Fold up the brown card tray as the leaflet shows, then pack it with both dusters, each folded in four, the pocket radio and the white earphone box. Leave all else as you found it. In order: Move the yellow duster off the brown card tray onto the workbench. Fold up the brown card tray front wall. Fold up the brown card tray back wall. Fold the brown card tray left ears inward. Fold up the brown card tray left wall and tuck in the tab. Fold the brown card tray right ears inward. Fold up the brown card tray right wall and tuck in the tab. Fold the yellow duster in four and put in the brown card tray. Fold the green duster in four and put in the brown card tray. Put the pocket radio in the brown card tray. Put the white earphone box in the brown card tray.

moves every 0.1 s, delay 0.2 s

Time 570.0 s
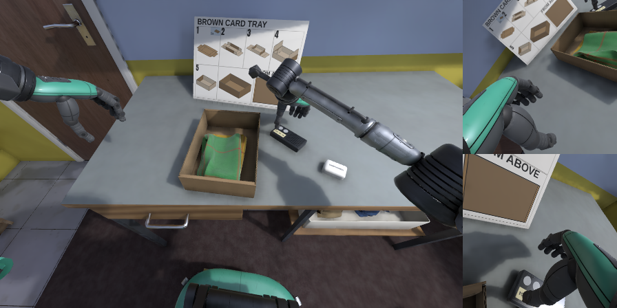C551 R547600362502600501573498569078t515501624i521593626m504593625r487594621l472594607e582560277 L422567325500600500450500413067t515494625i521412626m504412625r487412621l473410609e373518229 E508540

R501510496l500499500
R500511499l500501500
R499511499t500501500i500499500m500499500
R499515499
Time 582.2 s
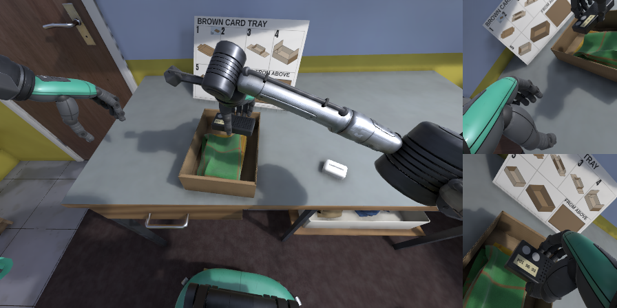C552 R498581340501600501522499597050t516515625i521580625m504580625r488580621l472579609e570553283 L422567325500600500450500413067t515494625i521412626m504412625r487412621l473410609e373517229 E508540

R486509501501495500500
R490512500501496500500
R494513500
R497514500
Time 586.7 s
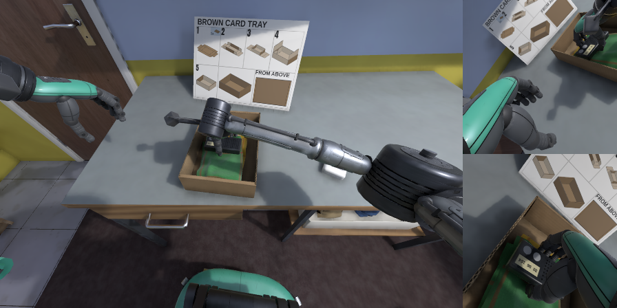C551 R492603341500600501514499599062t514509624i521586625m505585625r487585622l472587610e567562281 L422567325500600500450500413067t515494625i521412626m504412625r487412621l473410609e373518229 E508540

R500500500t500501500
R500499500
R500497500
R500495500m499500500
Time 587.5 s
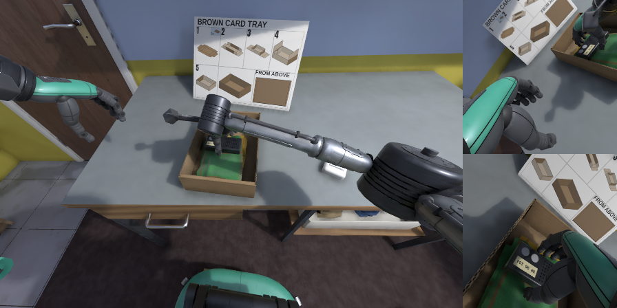C551 R492600341500600501514499599066t515506624i521587625m504587625r487588622l472590609e567561281 L422567325500600500450500413067t515494625i521412626m504412625r487412621l473410609e373518229 E508540

R502484499t500499500r500501500
R502481498
R503479497
R505480497e504489504
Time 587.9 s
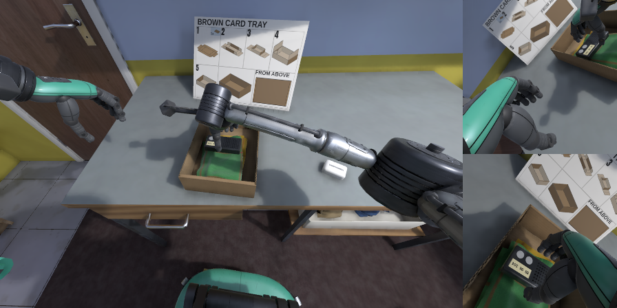C551 R492594340500600502515498599067t515506625i521587625m504588625r487588622l472590609e567558282 L422567325500600500450500413067t515494625i521412626m504412625r487412621l473410609e373518229 E508540

R508481496i500501500e506489503
R513484495499501500500e510492501
R518487493499502500500
R526492492500504499500
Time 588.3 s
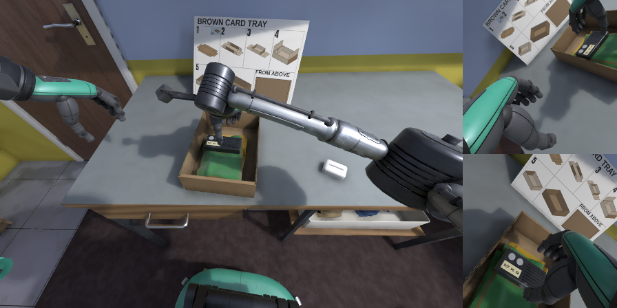C552 R494585339500600501515499599067t515506625i521588625m504588625r487588622l472590609e570555283 L422567325500600500450500413067t515494625i521412626m504412625r487412621l473410609e373517229 E508540

R530495491500505500500m500501500r500501500l500501500
R534498490500505500500
R535498489500505500500
R536499489499505499500e529498488
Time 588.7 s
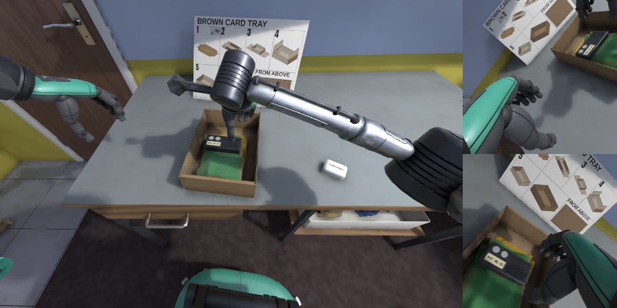C552 R505581335500600501520499598068t515505625i521588625m504588625r487589622l472591609e579555280 L422567325500600500450500413067t515494625i521412626m504412625r487412621l473410609e373517229 E508540

R536499489499505499500
R536498489500505500500
R536499489500505500500
R536499489499505500500
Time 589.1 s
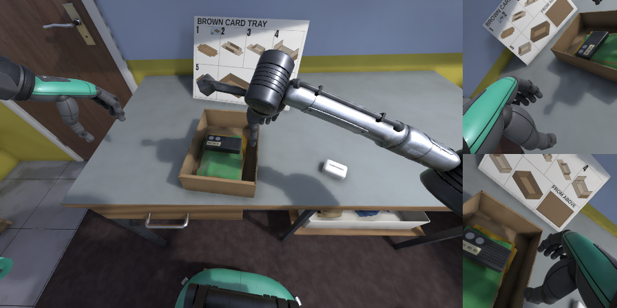C552 R520580330500600501527499596068t515505625i521588625m504589625r487589622l473590609e591555274 L422567325500600500450500413067t515494625i521412626m504412625r487412621l473410609e373517229 E508540

R536499490499505499500t500499500i500501500
R535501490500505499500
R534503491500505500500e525495479
R533505492500505500500e523494478
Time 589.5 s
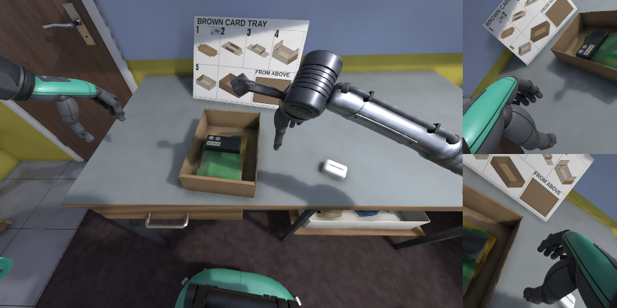C552 R535579326500600501534499594068t515505625i521589625m504589625r487589622l473590609e602555265 L422567325500600500450500413067t515494625i521412626m504412625r487412621l473410609e373517229 E508540

R533507493499505500500t500499500m500501500r500501500l500502499
R532509494499505500500
R531511494500506500500
R531511494500506500500
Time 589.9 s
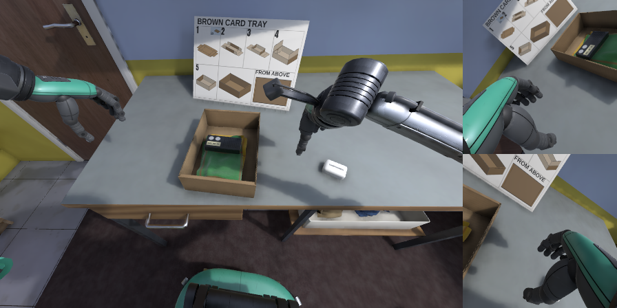C551 R549582322500600501541499591069t515504625i521589625m504589625r487590622l473590609e611554256 L422567325500600500450500413067t515494625i521412626m504412625r487412621l473410609e373518229 E508540

R531511494500505500500l499503499
R530511495500504500500
R528511495500504499500i500501500
R525512495500504499500
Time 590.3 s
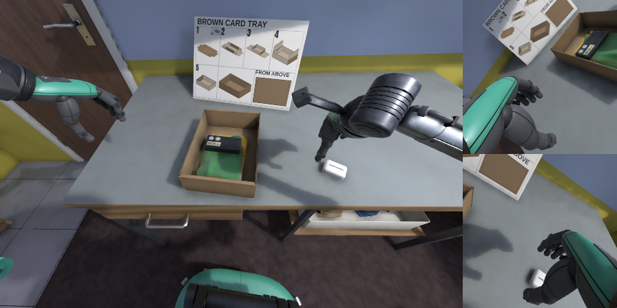C551 R561586320500600501548499588070t515504625i521589625m504589625r487590622l473589609e618553245 L422567325500600500450500413067t515494625i521412626m504412625r487412621l473410609e373518229 E508540

R521513496500504500500
R515514497
R511515498
R507516498
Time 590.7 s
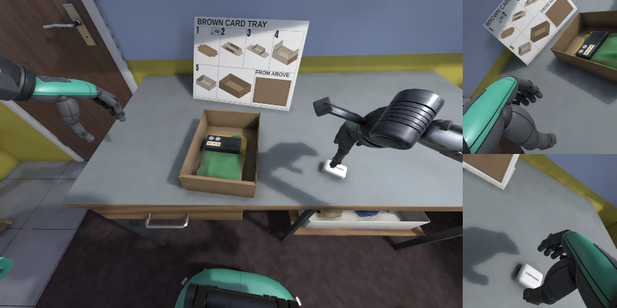C551 R571590318501600501552499585070t515504625i521590625m504589625r487590622l473590609e621551238 L422567325500600500450500413067t515494625i521412626m504412625r487412621l473410609e373518229 E508540

R505516498500501500500e502498495
R504515499
R503512499
R502510499
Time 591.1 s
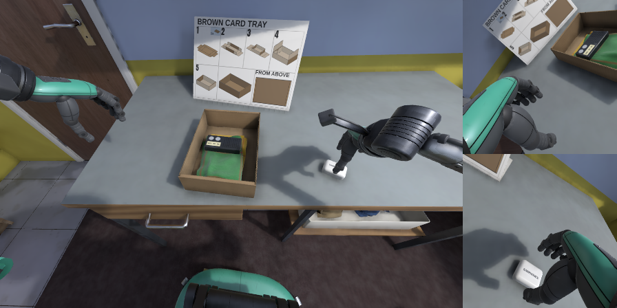C551 R574596317501600501553499585070t515504625i521590625m504589625r487590622l473590609e622551235 L422567325500600500450500413067t515494625i521412626m504412625r487412621l473410609e373518229 E508540

R502507499
hold
hold
hold
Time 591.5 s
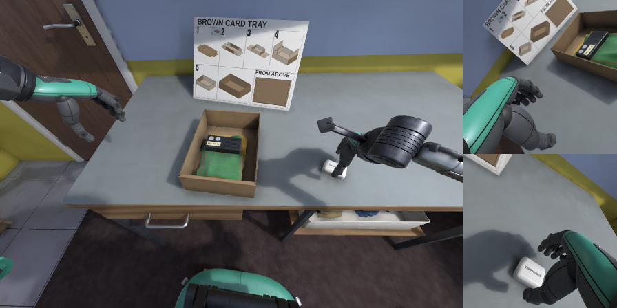C551 R575600317501600501553499585070t515504625i521590625m504589625r487590622l473590609e622551234 L422567325500600500450500413067t515494625i521412626m504412625r487412621l473410609e373518229 E508540

R500501500
R500502500
R499505500
R499509500
R499510499
R499511499r500499500l500501500
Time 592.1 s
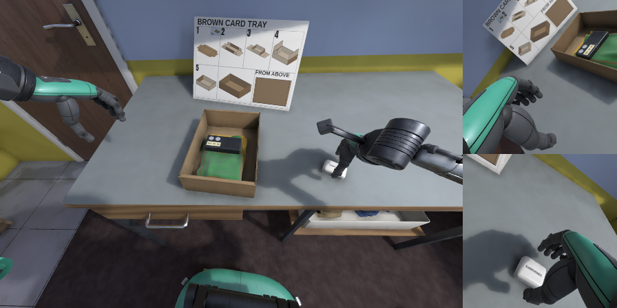C551 R575601317501600501553499585070t515504625i521590625m504589625r487590622l473590609e622552234 L422567325500600500450500413067t515494625i521412626m504412625r487412621l473410609e373518229 E508540

R499510499t500504500i500497500m500499500
R500510500t500501500i500498500
R500508500t500505500i500497500m500498500
R500508500t500499500i501500500m500499500
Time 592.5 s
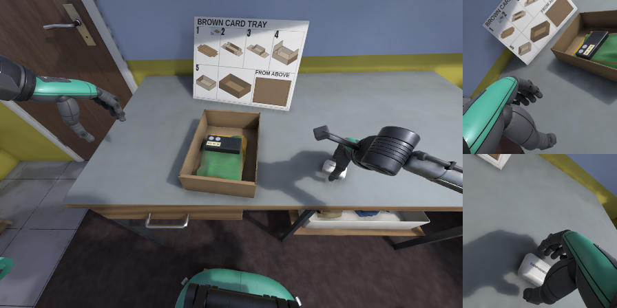C551 R575605317501600501553499585067t515506625i521588625m504589625r487589622l473590609e622553234 L422567325500600500450500413067t515494625i521412626m504412625r487412621l473410609e373518229 E508540

R500506500t500499500i500501500
Ri500501500
hold
hold
